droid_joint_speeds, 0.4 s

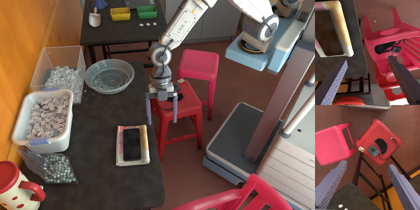R joints -39 22 104 0 54 39, 598 77 247, 0 0 -100, 0 100 0, 80. L joints 68 41 96 -30 38 88, 395 681 147, -24 25 -94, -73 -68 0, 80. Torso joints 683. Camera 69 1145 844, 41 -54 -74, -80 -60 0

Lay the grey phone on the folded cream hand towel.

done
